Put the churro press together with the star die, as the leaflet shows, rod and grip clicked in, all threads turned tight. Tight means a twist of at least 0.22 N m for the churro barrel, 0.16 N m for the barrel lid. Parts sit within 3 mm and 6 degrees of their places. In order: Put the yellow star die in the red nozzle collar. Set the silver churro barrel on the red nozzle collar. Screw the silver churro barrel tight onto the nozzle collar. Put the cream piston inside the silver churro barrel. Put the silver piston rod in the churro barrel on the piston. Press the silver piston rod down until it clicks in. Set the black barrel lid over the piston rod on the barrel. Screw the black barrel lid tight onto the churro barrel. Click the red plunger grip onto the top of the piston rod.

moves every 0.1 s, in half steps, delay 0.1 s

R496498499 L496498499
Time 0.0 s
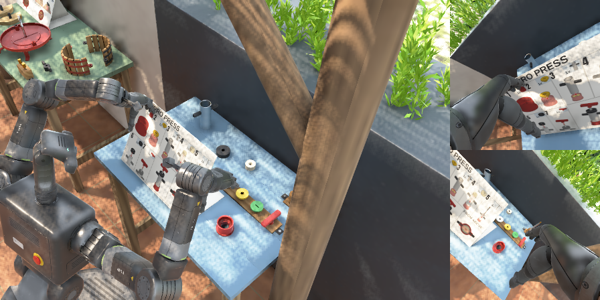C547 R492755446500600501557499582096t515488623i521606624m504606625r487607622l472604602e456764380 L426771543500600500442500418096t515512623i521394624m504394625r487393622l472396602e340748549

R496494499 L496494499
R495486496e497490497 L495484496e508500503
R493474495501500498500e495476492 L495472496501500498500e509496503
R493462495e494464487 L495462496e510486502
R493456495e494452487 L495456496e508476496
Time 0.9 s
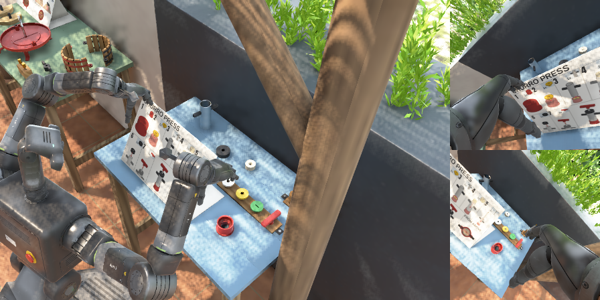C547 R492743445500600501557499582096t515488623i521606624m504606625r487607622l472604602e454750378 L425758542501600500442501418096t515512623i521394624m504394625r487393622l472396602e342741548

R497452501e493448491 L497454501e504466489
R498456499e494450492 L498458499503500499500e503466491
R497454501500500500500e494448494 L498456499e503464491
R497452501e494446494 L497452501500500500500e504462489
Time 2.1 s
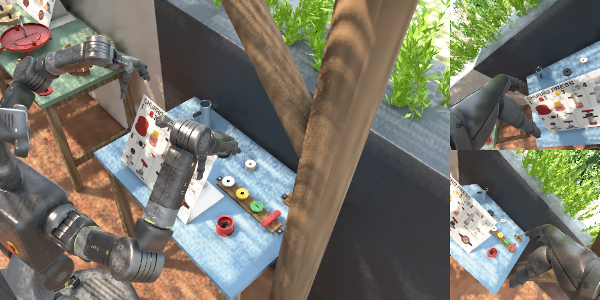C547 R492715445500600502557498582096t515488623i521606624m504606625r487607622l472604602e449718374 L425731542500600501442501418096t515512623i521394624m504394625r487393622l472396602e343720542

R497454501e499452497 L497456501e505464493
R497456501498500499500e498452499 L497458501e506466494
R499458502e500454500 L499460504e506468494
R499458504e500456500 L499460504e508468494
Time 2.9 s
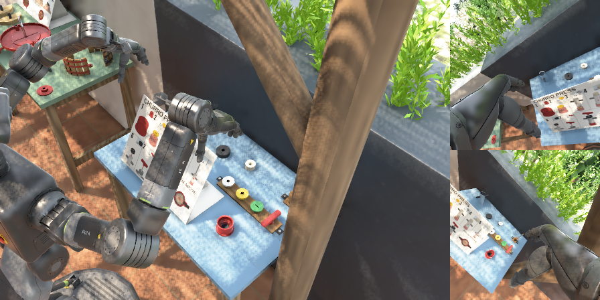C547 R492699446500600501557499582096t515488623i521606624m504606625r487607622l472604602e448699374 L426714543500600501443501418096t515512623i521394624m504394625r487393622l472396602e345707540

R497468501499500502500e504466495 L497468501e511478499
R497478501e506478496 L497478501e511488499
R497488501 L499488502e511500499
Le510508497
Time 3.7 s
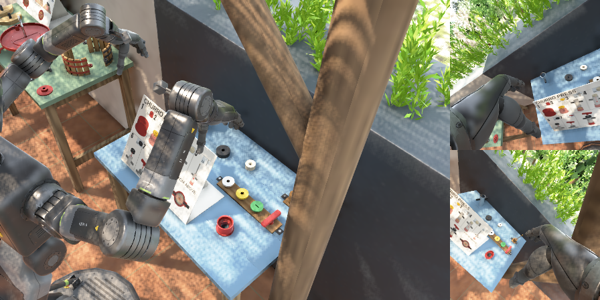C547 R492692446500600501557500582096t515488623i521606624m504606625r487607622l472604602e449691373 L426708543500600500443500418096t515512623i521394624m504394625r487393622l472396602e348704540

R476510515500496500500 L470500507e469494517
R452524530500492500500 L440506513501502498500e437486535
R427536545501490498500 L405510524501504498500e396480551
R414540553501488498500 L382512529500506500500e369472548
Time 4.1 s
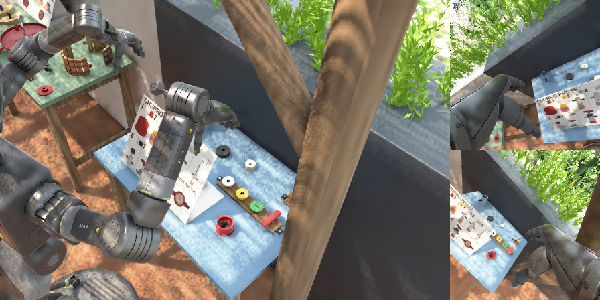C547 R489695449499600500555500583096t515488623i521606624m504606625r487607622l472604602e449692373 L421709544500600500442500418096t515512623i521394624m504394625r487393622l472396602e342703544

R411544556500486500500 L366514532500506500500e353474540
R413546555500486500500 L365516530499506502500e360496532
R417548552500486500500 L369518529497506501500e374522528
R417548552500486500500 L369516529499506502500e378538523
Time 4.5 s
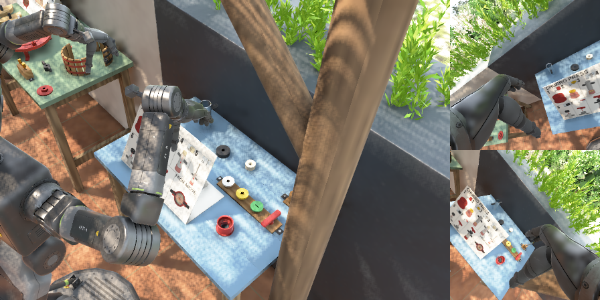C547 R472704460500600500548500588096t515488623i521606624m504606625r487607622l472604602e450694372 L396712550501600501439501421096t515512623i521394624m504394625r487393622l472396602e314699553

R416548554499486502500 L368518533500506500500e375544514
R415546555500486500500 L368518533500506500500e375544501
R413546557502486501500 L366516534497506501500e374546491
R413546555502486501500 L366516532499506502500e376548480
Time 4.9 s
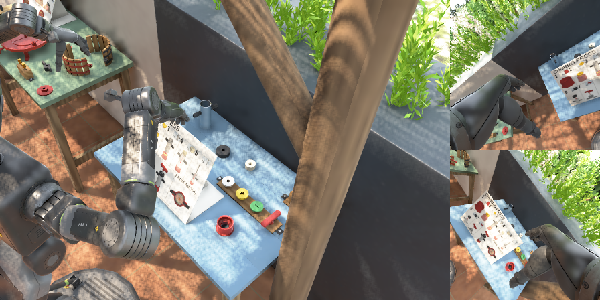C547 R455714470500600500539500592096t515488623i521606624m504606625r487607622l472604602e449691374 L371716556501600501436501423096t515512623i521394624m504394625r487393622l472396602e288708556

R416546554500486500500 L366516532499506502500
R421544551500486500500 L369518531499506502500
R436538544502488501500 L368518533500506500500
R455526533501492503500 L371518532500506500500
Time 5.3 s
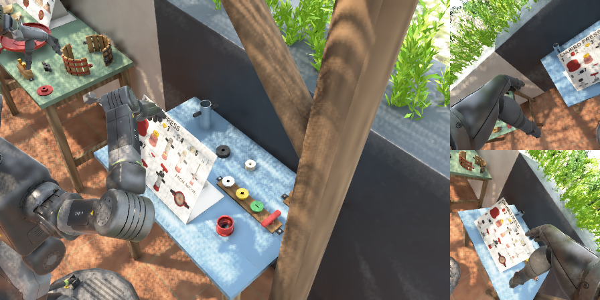C547 R438723481501600500530500596096t515488623i521606624m504606625r487607622l472604602e447683381 L344720563500600500433500426096t515512623i521394624m504394625r487393622l472396602e264718550

R478512516 L378516528
R492504504 L392514524499504502500
R503500499 L419508519
L449506514499504502500
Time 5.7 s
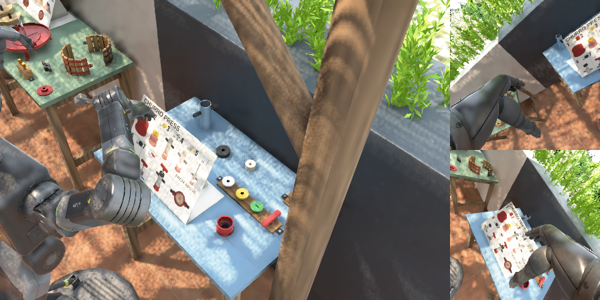C547 R431727486500600500526500597096t515488623i521606624m504606625r487607622l472604602e446679386 L319724569501600500430501429096t515512623i521394624m504394625r487393622l472396602e245727538

L476502509
hold
hold
L504498499
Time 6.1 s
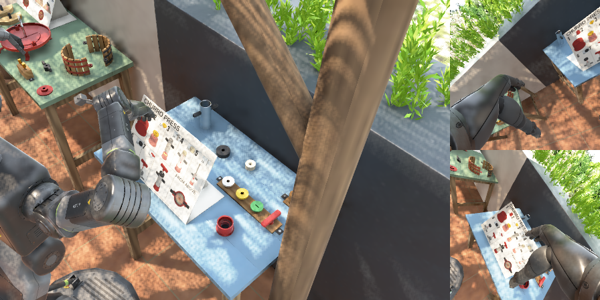C547 R432727485500600500526500596096t515488623i521606624m504606625r487607622l472604602e446679386 L311725570500600500429500430096t515512623i521394624m504394625r487393622l472396602e241729534

L503498499
hold
hold
R504498499 L504496499
hold
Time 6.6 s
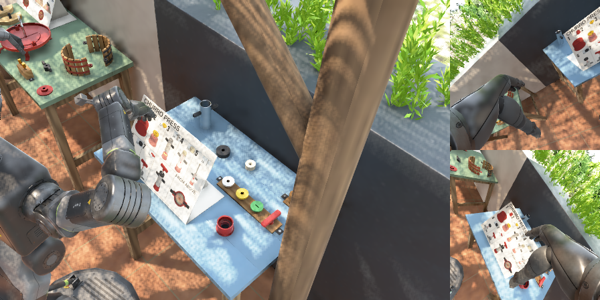C547 R432727485500600500526500596096t515488623i521606624m504606625r487607622l472604602e446679386 L311725570500600500429500430096t515512623i521394624m504394625r487393622l472396602e241729534

hold
hold
hold
B502498495
B506495486
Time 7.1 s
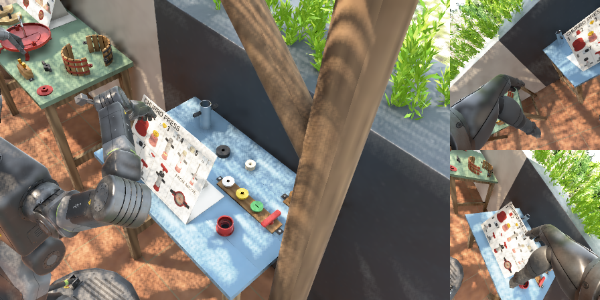C547 R432727485500600500526500596096t515488623i521606624m504606625r487607622l472604602e446679385 L311724570500600500429500430096t515512623i521394624m504394625r487393622l472396602e241729534

B511491475
R511502504500500500500 B515488465
R511502503 B518484455
B521481447
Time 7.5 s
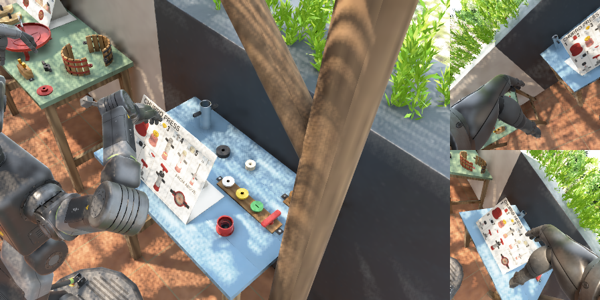C547 R439726481501600500533499594096t515488623i521606624m504606625r487607622l472604602e447679380 L324724573500600500424500435096t515512623i521394624m504394625r487393622l472396602e253729543

B525477439
B527475434
B529473428
B530472424
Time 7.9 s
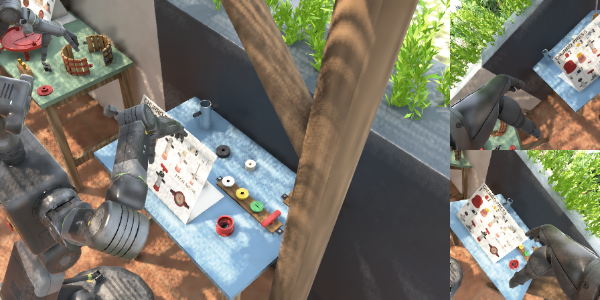C547 R458727466501600500549500587096t515488623i521606624m504606625r487607622l472604602e448679366 L361724578500600500414500449096t515512623i521394624m504394625r487393622l472396602e285729560

B532471421
B532470420
B533469418
B531470420
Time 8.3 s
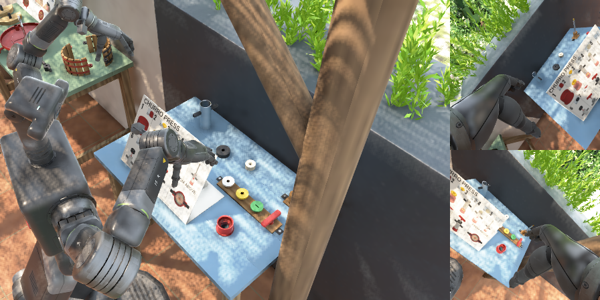C547 R478727443501600500568500573096t515488623i521606624m504606625r487607622l472604602e444679348 L410724574500600500404500471096t515512623i521394624m504394625r487393622l472396602e331729574

B530472424
B529473427
B528475432
B525478438
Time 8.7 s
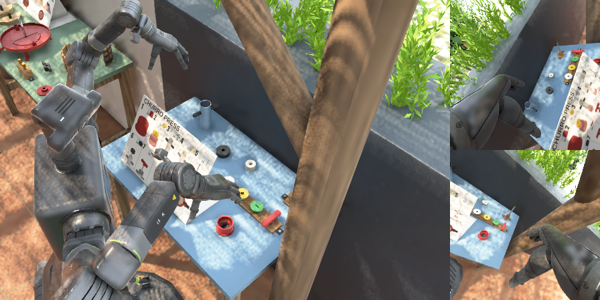C547 R492727415500600500583500556096t515488623i521606624m504606625r487607622l472604602e437679331 L457724558500600500400500493096t515512623i521394624m504394625r487393622l472396602e379729577

B522480445
B519483453
B515487463
B511491473
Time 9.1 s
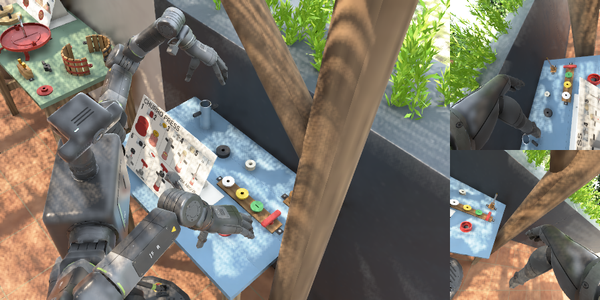C547 R498727394500600500591500541096t515488623i521606624m504606625r487607622l472604602e429679320 L487724541500600500401500510096t515512623i521394624m504394625r487393622l472396602e414729572

B507494484
B503497493
hold
hold
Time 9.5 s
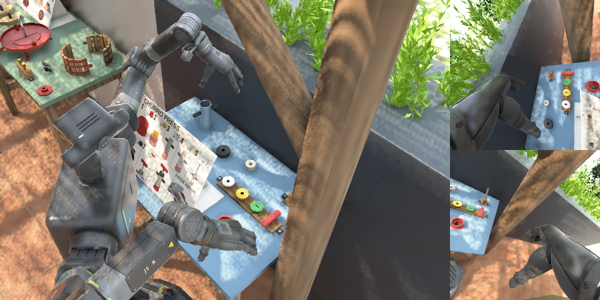C547 R499727386500600500593500536096t515488623i521606624m504606625r487607622l472604602e426679316 L496724533500600500401500516096t515512623i521394624m504394625r487393622l472396602e425729569

hold
hold
hold
E502501
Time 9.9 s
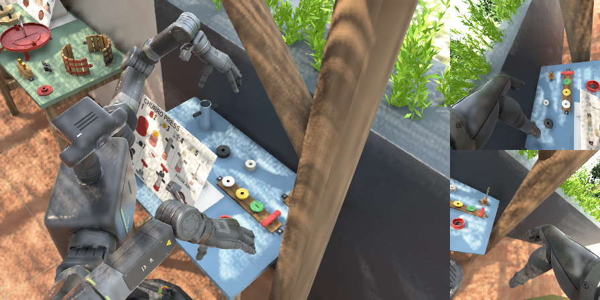C547 R498727387501600500593499536096t515488623i521606624m504606625r487607622l472604602e426679316 L495724534500600500401500516096t515512623i521394624m504394625r487393622l472396602e425729569

E516508
E543521
E577537
E609552
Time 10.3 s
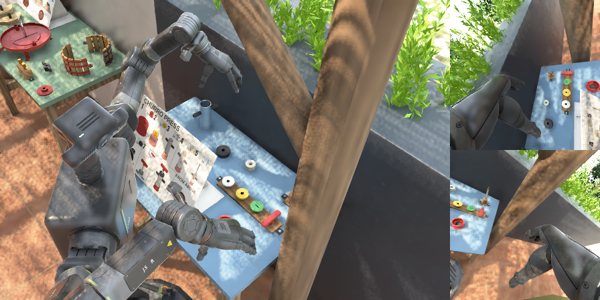C547 R499727386501600500593500536096t515488623i521606624m504606625r487607622l472604602e426679316 L496724534500600500401500516096t515512623i521394624m504394625r487393622l472396602e425729569

E632562
E643567
E639566
E622558
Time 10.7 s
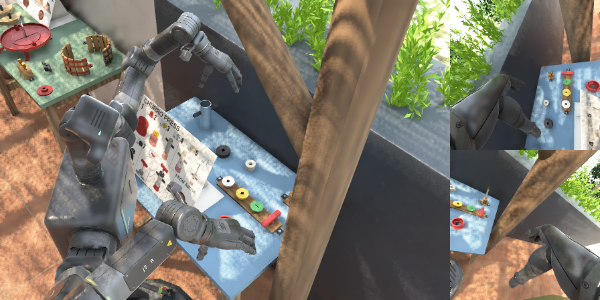C547 R499727386501600500593500536096t515488623i521606624m504606625r487607622l472604602e426679316 L496724534500600500401500516096t515512623i521394624m504394625r487393622l472396602e425729569

E594545
E558528
hold
hold
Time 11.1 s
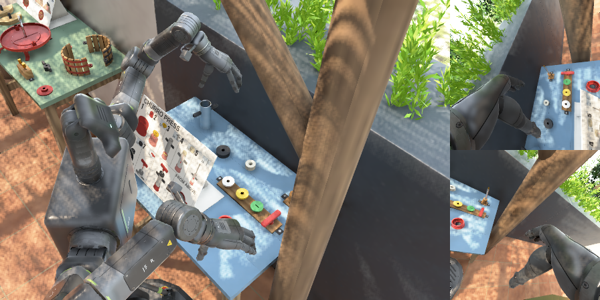C547 R499727386501600500593500536096t515488623i521606624m504606625r487607622l472604602e426679316 L496724534500600500401500516096t515512623i521394624m504394625r487393622l472396602e425729569

hold
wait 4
Lr500501500
Li501500500m501500500r500518501l500505503
Li502500500r501548490l503533506
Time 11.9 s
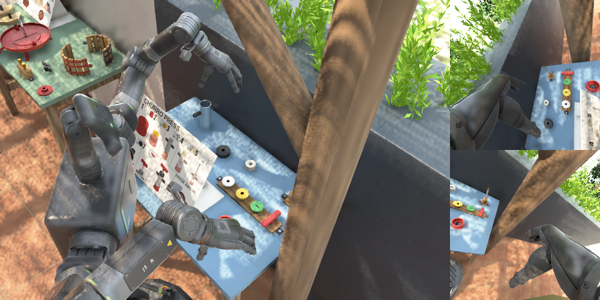C547 R499727386501600500593500536096t515488623i521606624m504606625r487607622l472604602e426679316 L496724534500600500401500516096t515512623i521394624m504394625r487393622l472396602e425729569

Li502500500m502500500r502562461l507560489
Lr502543450l507557460
Lr501517459l502529455
Ll500504471
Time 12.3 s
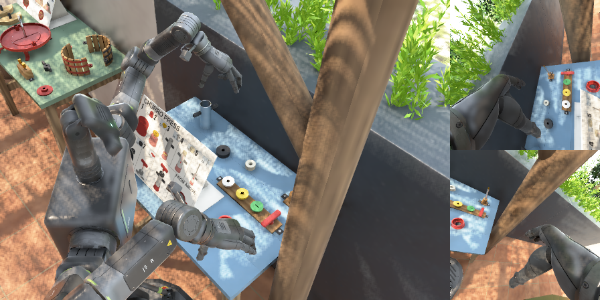C547 R499727386501600500593500536096t515488623i521606624m504606625r487607622l472604602e426679316 L496724534500600500401500516096t515512623i523394624m506394625r489458586l478456591e425729569

Lr501500494l500498489
Lr501500498
Rr500499500 Lr500500498
Ri501500500m501500500r500482501l500495503 Ll501500499
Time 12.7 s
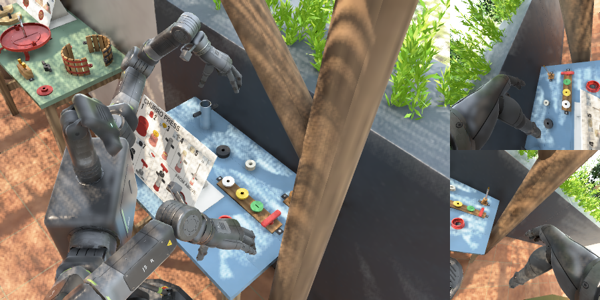C547 R499727386501600500593500536096t515488623i521606624m504606625r487607622l472604602e426679316 L496724534500600500401500516096t515512623i523394624m506394625r490460568l478461561e425729569

Ri502500500r501452490l503467506
Ri502500500m502500500r502438461l507440489
Rr502457449l507443460
Rr501483462l502471455
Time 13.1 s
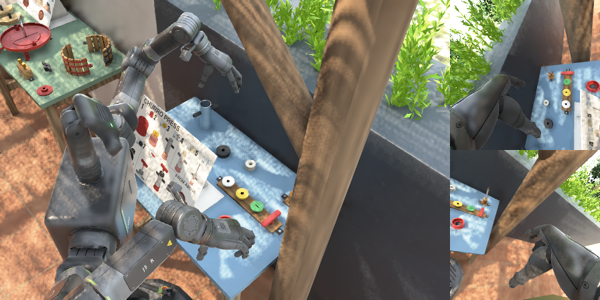C547 R499727386501600500593500536096t515488623i523605624m505606625r488557609l476568607e426679316 L496724534500600500401500516096t515512623i523394624m506394625r490460566l479461560e425729569

Rr501498481l500496471
Rl500502489
R502502496t500502501i500495501m500498500r500500495l501500496
R497516483503490495500t500507501i500489501m500492500
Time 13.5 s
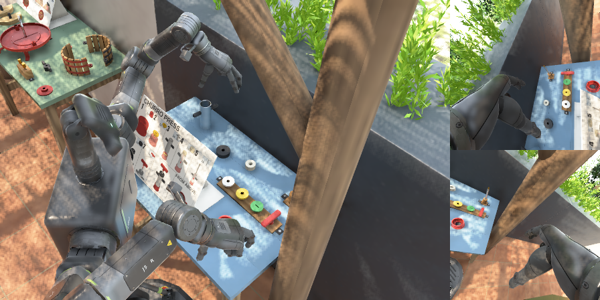C547 R499727386501600500593500536096t515488623i523606624m506606625r490540568l478539562e426679316 L496724534500600500401500516096t515512623i523394624m506394625r490460566l479461560e425729569

R493534465505480489500t500511501i501486501m500488500
R489548450509472487500t500513501i501488500m500488500e481610421
R486556442510468485500t500512500i500496500m500488500e481644417
R486558442512468484500t500505500i500496500m500495500
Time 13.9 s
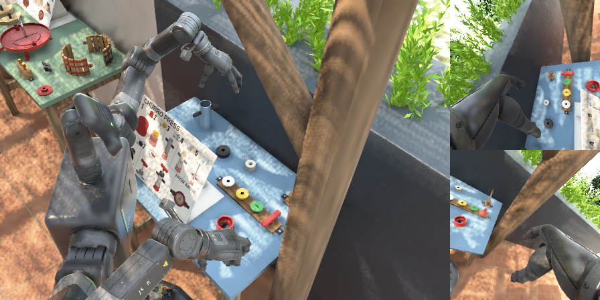C547 R498732381506600503588493546079t515499624i524591626m506595625r490540566l479539560e424691307 L496724534500600500401500516096t515512623i523394624m506394625r490460566l479461560e425729569

R489554450512470486500t500505500i500497500m500495500
R492550458511472487500t500509500i500495500m500496500l500500499
R492546462510472489500t500501500i500499500m500499500e526714502
R494546462509474491500t500506500i500496500m500496500e509678522
